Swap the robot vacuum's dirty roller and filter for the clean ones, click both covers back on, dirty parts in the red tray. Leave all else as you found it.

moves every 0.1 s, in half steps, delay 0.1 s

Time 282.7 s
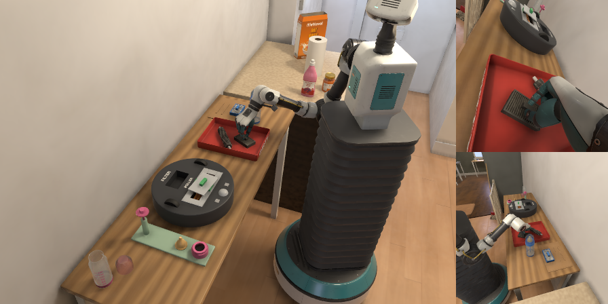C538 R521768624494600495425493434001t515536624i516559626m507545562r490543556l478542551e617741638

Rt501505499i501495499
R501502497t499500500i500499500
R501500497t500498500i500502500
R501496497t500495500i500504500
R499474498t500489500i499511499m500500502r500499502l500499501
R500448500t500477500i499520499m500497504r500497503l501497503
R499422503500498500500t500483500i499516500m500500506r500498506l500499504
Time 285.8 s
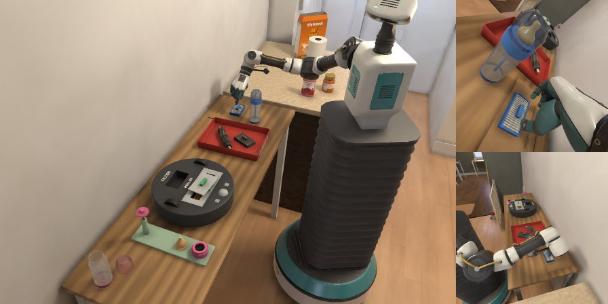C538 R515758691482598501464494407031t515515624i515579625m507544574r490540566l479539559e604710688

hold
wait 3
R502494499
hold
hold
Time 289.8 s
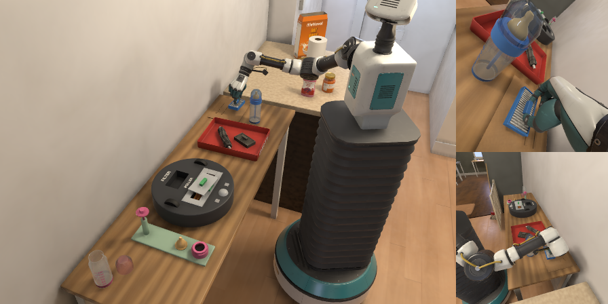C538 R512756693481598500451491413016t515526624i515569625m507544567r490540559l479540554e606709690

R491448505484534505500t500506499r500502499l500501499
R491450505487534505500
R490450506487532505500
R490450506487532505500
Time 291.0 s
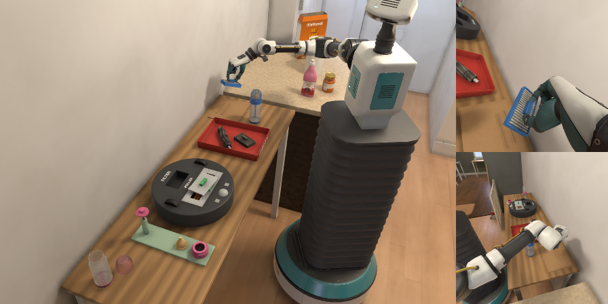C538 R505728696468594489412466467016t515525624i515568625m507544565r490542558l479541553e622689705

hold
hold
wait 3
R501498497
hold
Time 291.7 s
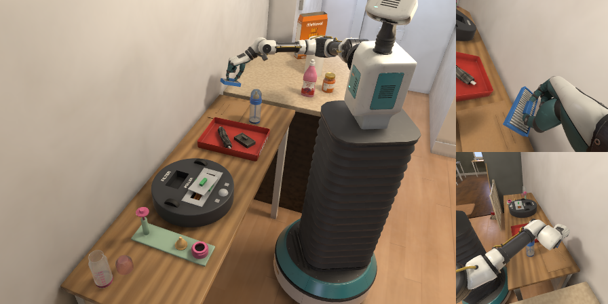C538 R505728696468594488412466468016t515525624i515568625m507544565r490542558l479541553e621689705

hold
hold
B500500502
B500500509
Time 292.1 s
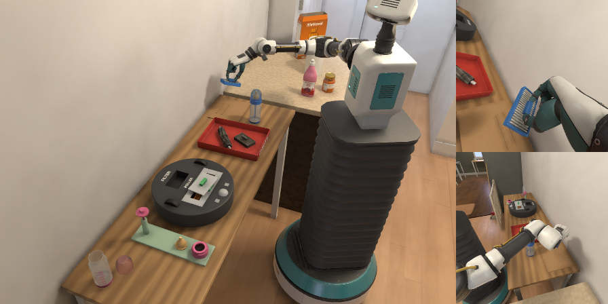C538 R505728696468594488412466468016t515525624i515568625m507544565r490542558l479541553e621689705

B500500519
B500500530
B500500540
B500500550
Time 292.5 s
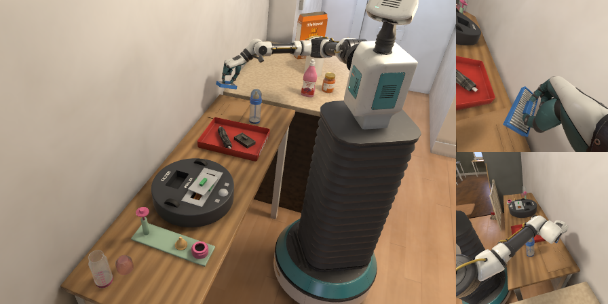C538 R496728685469594486415466461016t515525624i515568625m507544565r490542558l479541553e611689703

B500500558
B500500565
B500500570
B500500576
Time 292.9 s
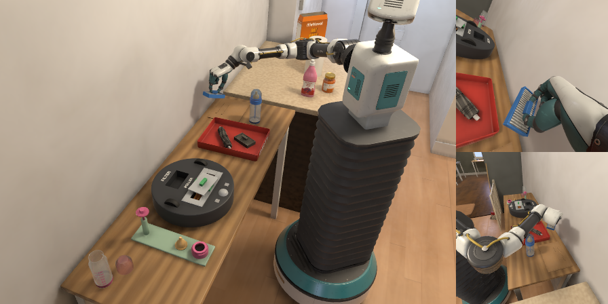C538 R480728656472594480424466445016t515525624i515568625m507544565r490542558l479541553e590689695

B500500579
B500500581
B500500582
B500500582
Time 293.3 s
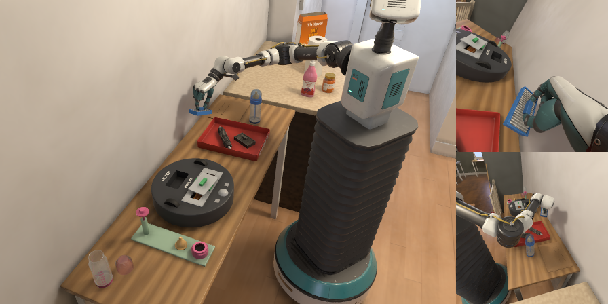C538 R467728616478594474438466429016t515525624i515568625m507544565r490542558l479541553e565689680

B500500580
Rt499506499 B500500576
R503496498 B500500572
B500500566
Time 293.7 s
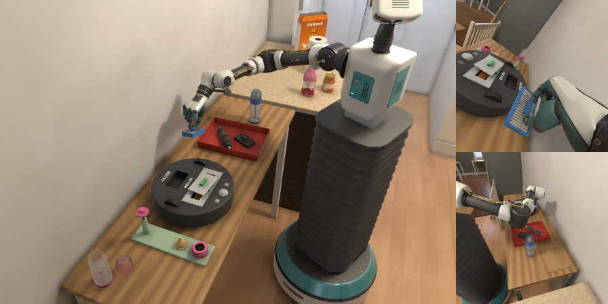C538 R464728576484594470456466417016t514525624i515568625m507544565r490542558l479541553e545690661

B500500559
R504496500498502501500 B500500550
B500500541
B500500530
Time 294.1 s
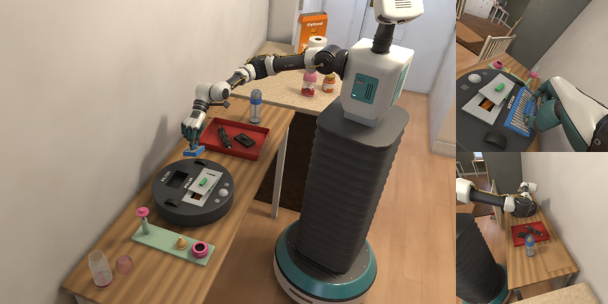C538 R467728549489594468469466411016t514525624i515568625m507544565r490542558l479541553e534689646

B500500521
B500500510
hold
hold
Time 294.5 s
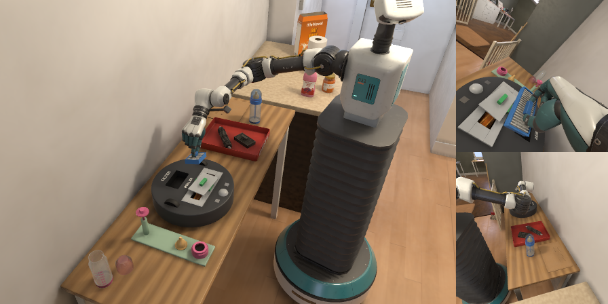C538 R469728543490594467472466410016t514525624i515568625m507544565r490542558l479541553e532689641

R483510491511504503500 B500500500
R459524482521508504500
R445536469531510505500t502507499i501494499
R439542466535512505500t502509498i501493498m500501499r499501499
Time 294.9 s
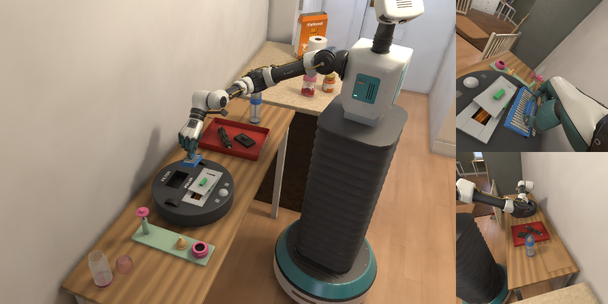C538 R462732541487597479469476408016t514525624i515568625m507544565r490542558l479541553e533704626

R436544465538512506500t502510498i501491498m500501498l500501499
R443544469536510507500t501511497i501490498r499501498
R465548479525506504500t501512497i501488498l500501499
R489550493t501514497i502487497m500500499
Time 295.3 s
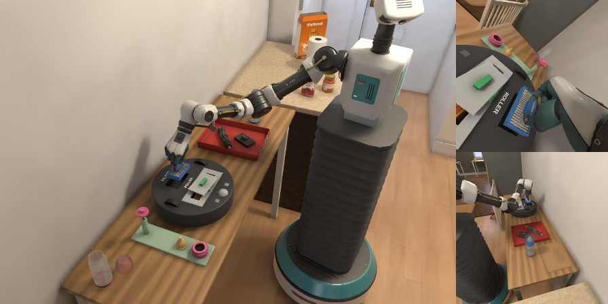C538 R450743535484599502463496407015t515527624i515569625m507545564r490543556l478542552e534709596

R500532504504502502500t501513497
R503510505t501509498i502491498
Rt500505499i500495499
Rm500500501r500500501
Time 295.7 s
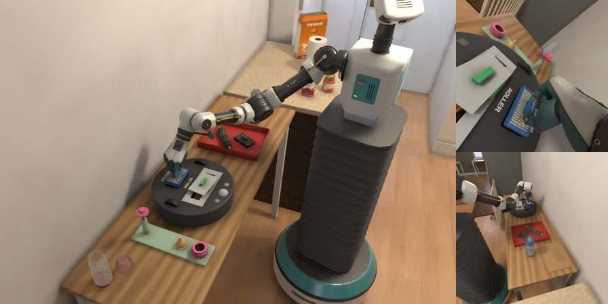C538 R450747536483599503462497407016t514526624i516569626m507545563r489543556l478542551e535710595

Rl501499501
Rm500500502
hold
hold
hold
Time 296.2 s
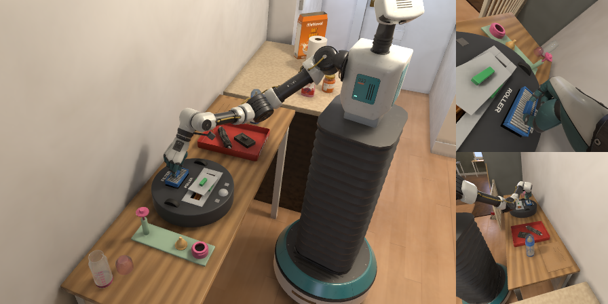C538 R450747536483598503462497407016t514526624i515569625m507545565r490543557l478541552e535710595

R502512503
R502528503
R502540503
R503538501
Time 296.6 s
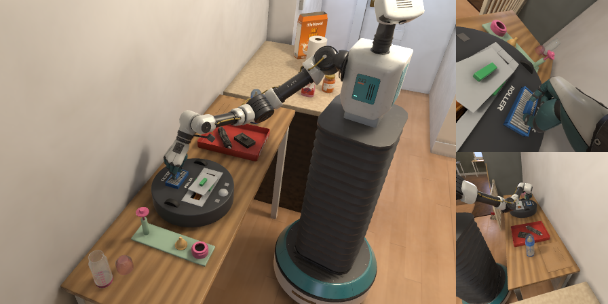C538 R449752536483598503462497407016t514526624i515569625m507545565r490543557l478541552e535710594

R503538501t501506499i501494499r500500501
R503534501t501508498i501492498m500500499r501500500
R501528502t501509498i502491498r500500499l500501499
R503526501t501511497i502490497m500500498
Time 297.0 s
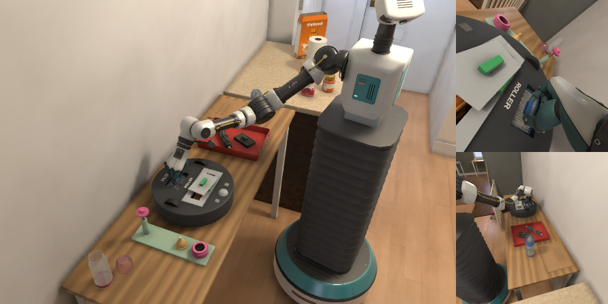C538 R449758536483598503462496407016t515526624i515569625m507545564r490543557l478541552e536711592

R505520501t501512497i502488497
Rt501513497i501486497
R503518501r500501499
Ri502485496
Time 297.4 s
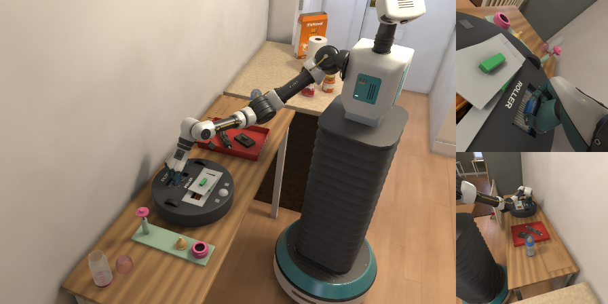C538 R449759536482598504462497408015t514527623i515569625m507545563r490543556l478542551e536711592

Rt503512497
Rt501506499i501493499
R503520501t499500500i499500500r500499500
Rt500498500i500503500
Rt500496500i500504500
R503508501t500493501i500506500m500499503r500499502l500499501
R503490501t501491502i500506501m500499506r500497503l501498505
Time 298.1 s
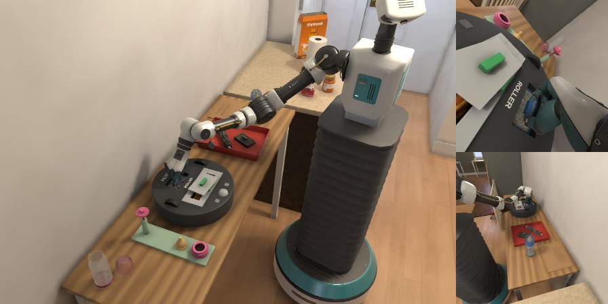C538 R449759536483598504462497408017t514526622i515571625m507545563r490542557l478542551e536711592

R503470501t501489502i500506500r500499506l500499503
R504454500t502490502i500502500m499500506r500499504l501498504
R507454500t501498500i500499500m499500506r500500503l501498503
R507472500t500502500r500500502
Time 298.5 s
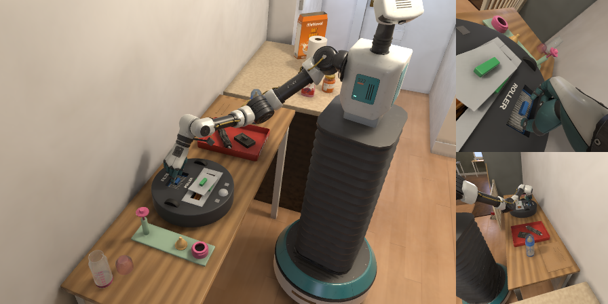C538 R449753536483598504462497407030t515515625i515577625m506544571r490540562l479539556e536711594

Rr500500502l500500502
Rr500500502
Rr500500502l500500501
Rr500500502l500500501
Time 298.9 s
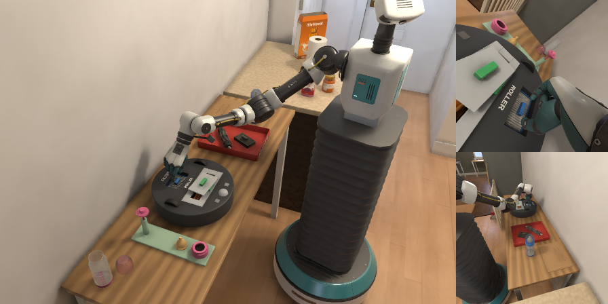C538 R449752536483598504462497407027t515518625i515576626m506543574r490540565l479539558e535710594

hold
R505490501498508501500t500505500i500494500
R509478499497522499500
R511470496496532498500t500505500i500494500
R513468495496536498500t500505500i500494500
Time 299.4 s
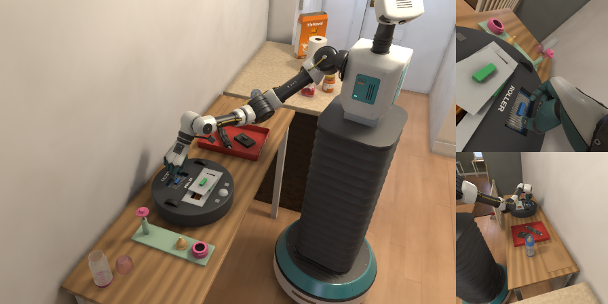C538 R450750536484599504454496412020t515522625i515571626m506543574r490540566l478539559e537712595

R513472495496536498500t500505500
R515474494496538498500t500504499i500494499
R518476494496538498500t501515496i502484495m500500498r500500498l501501499
R519480493496536498500t500501500i499500500m500500501r500500501l501500501
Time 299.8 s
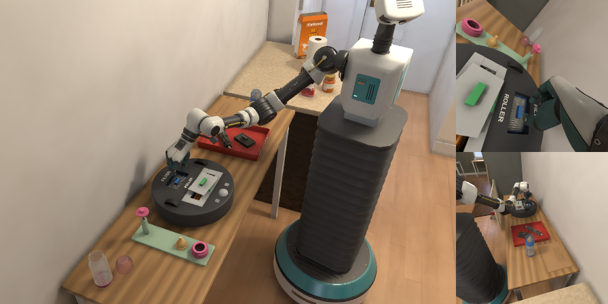C538 R452745535487599505432495427012t515527624i515565625m506543574r490540566l478539559e540715594

R519480493497536499500i499504501r500500501
R523482491497538499500r500500501l500500501
R526486492498538497500
R525488490498536497500
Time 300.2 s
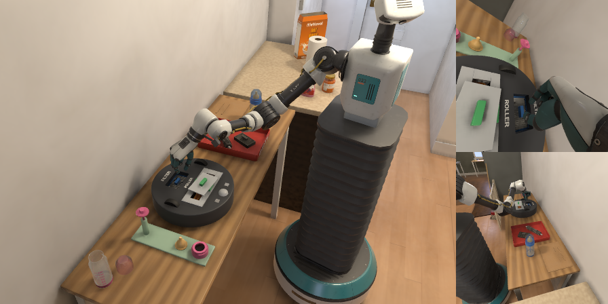C538 R456742533489599505415494447011t515528624i515565625m506544575r490540566l479539560e543718590

R525490490496536498500
R529492490496536498500
R531494489496536498500
R531494489496536498500
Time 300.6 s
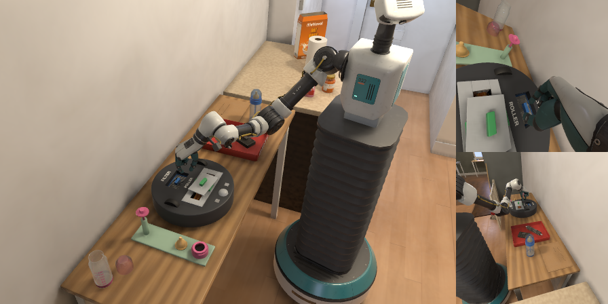C538 R461741531493600505405495470012t515528624i515565625m506544575r490540566l479539560e548720584

R529496490496538498500
R529496490498538497500
R530496487498536497500
R530496487496536498500
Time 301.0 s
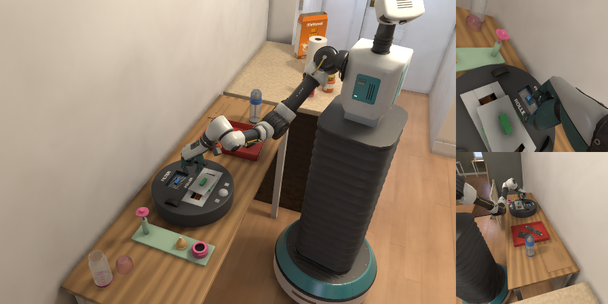C538 R467741529496600504400496496012t515528624i515565625m506544575r490540566l479539560e552721576

R531494489496536498500
R529494490496536498500
R531496489498538497500
R531496489496538498500
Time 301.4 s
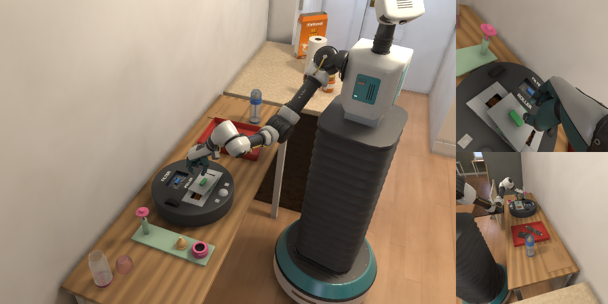C538 R472740527499600501402498522012t515528624i515565625m506544575r490540566l479539560e555720570

R526496492499528498500
R514496496500514500500
R504496500500504500500
R501496502
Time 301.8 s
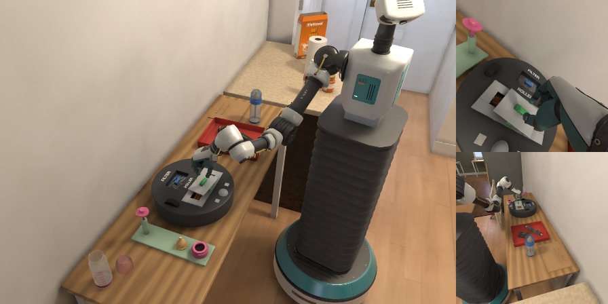C538 R476740525500600500408500538012t515528624i515565625m506544575r490540566l479539560e557719566

hold
R503496501500502500500
R504502500500510500500
R504510500500520500500
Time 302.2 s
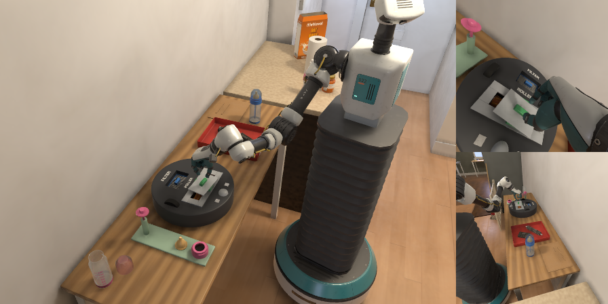C538 R476740525500600500408500539012t515528624i515565625m506544575r490540566l479539560e556718566

R504520500500518500500
R504524500500512500500
R504528500
R503528501
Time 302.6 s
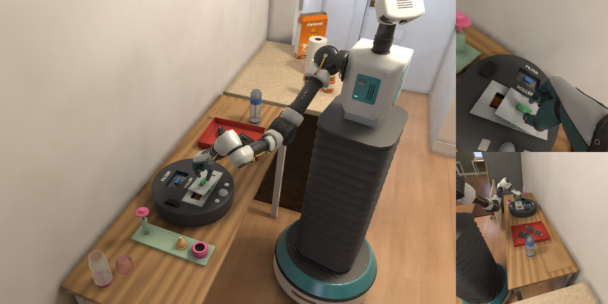C538 R476745525500600500413500549012t515528624i515565625m506544575r490540566l479539560e557718564

R503518501
R503506501
hold
hold
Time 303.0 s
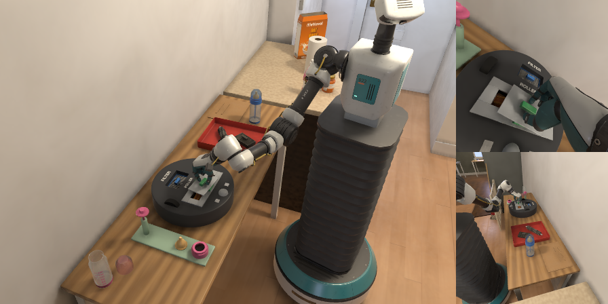C538 R476749525500600500413500549012t515528624i515565625m506544575r490540566l479539560e558719565

Rt500506500i500495500
hold
Rt500506500i501494500
Rt500505500i501494500
Rt500500499i501494500
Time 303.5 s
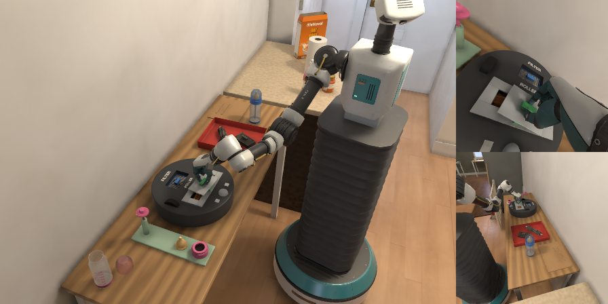C538 R476749525500600500413500549004t515533625i516560626m506544575r490540566l479539560e558719565

Rt500502499i500497499
Rt501507498i501493497m500500498r500500499l500500499
Rt501513496i501491496m500500497r500500497l500500497
R501494502l501500497
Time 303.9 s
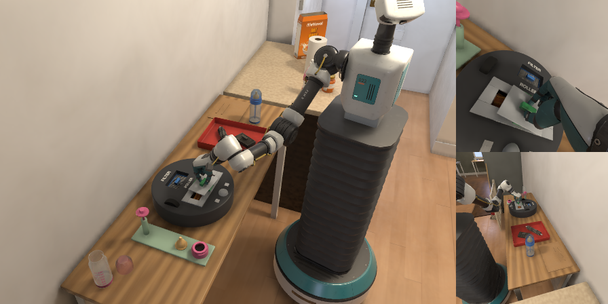C538 R476749525500600500413500549003t515533624i516558625m506544574r490540566l479539559e558719565

R490482506500498500500m500500497r500500497
R471472514t501510497m500500497r500500497l501501497
R442476527500494500500i502490497m500500497r500500497
R417488536500492500500
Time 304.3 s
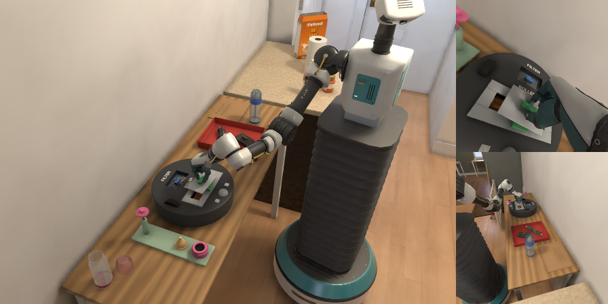C538 R472746526500600500412500548002t515534624i516559625m506544570r490540562l479540555e553716566

R407494542501490502500m500500497r500500497l500500498
R408496541499492503500
R430510531498494501500
R458522520498496501500m500500497r500501498l500501498
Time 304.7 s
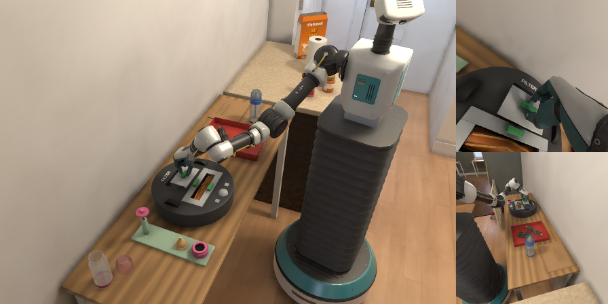C538 R453746535500600500410500543002t515534624i516559626m506544567r491540559l479540553e543707568

R483520507
hold
Rm500501498r499501499l500501499
hold
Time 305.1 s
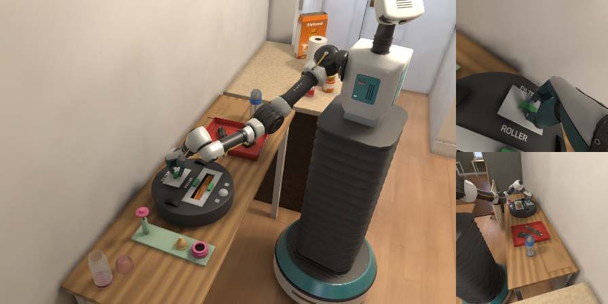C538 R449750536500600500409500541002t515534624i516559626m506544565r491541557l479541551e542705568

hold
R502508503m500500499r500502499
R502520503
R504526502
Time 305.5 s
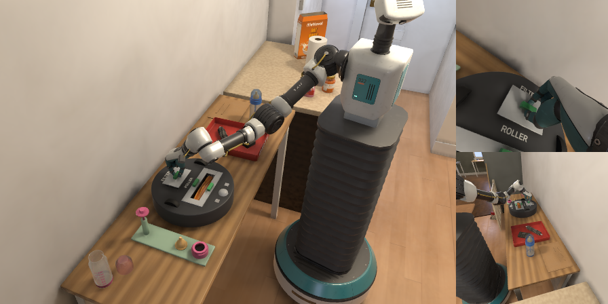C538 R449752537500600500409500541003t515534624i516559626m506545563r490543556l478542551e542705568

R504522500
R505524501
R505532501
hold
